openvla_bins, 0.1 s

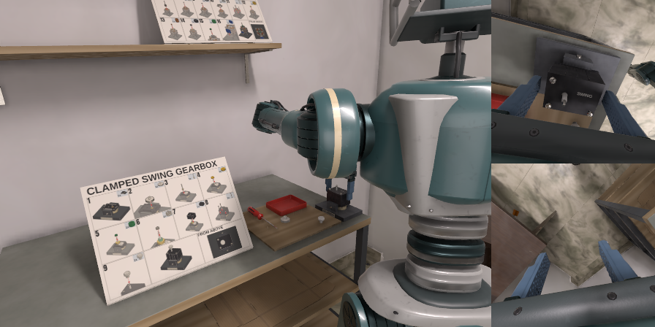R 638 24 966, 6 95 30, -100 4 5, 70. L 344 106 1091, 6 95 31, 52 24 -82, 88. Base. Camera 530, -6 -95 -30

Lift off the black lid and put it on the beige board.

128 128 128 128 128 128 162 128 130 129 128 128 128 203 128 128 128
